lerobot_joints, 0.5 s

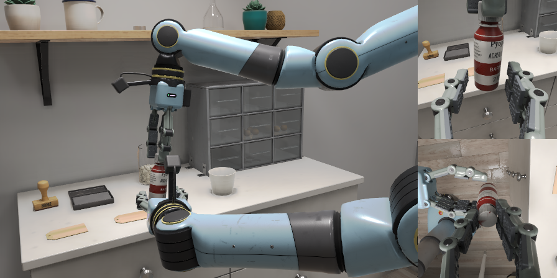R joints 60 -15 45 1 -99 151, 649 -50 209, 8 18 -98, 66 -74 -8, 23. L joints 30 -8 50 84 -51 72, 648 -26 130, 55 -83 -10, -83 -53 -16, 49. Torso joints 575. Camera 335 610 413, 30 -93 -23, -95 -30 -3
{"right_j1.pos": 60.3, "right_j2.pos": -14.9, "right_j3.pos": 45.1, "right_j4.pos": 1.5, "right_j5.pos": -99.3, "right_j6.pos": 151.5, "right_grip.pos": 22, "left_j1.pos": 30.2, "left_j2.pos": -7.7, "left_j3.pos": 49.9, "left_j4.pos": 84.1, "left_j5.pos": -51.3, "left_j6.pos": 72.5, "left_grip.pos": 47, "t1.pos": 574.8}

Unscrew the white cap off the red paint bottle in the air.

{"right_j1.pos": 60.3, "right_j2.pos": -14.9, "right_j3.pos": 45.2, "right_j4.pos": 1.6, "right_j5.pos": -99.3, "right_j6.pos": 151.5, "right_grip.pos": 0, "left_j1.pos": 33.7, "left_j2.pos": -8.9, "left_j3.pos": 43.5, "left_j4.pos": 85.6, "left_j5.pos": -49.8, "left_j6.pos": 68.9, "left_grip.pos": 47, "t1.pos": 574.9}
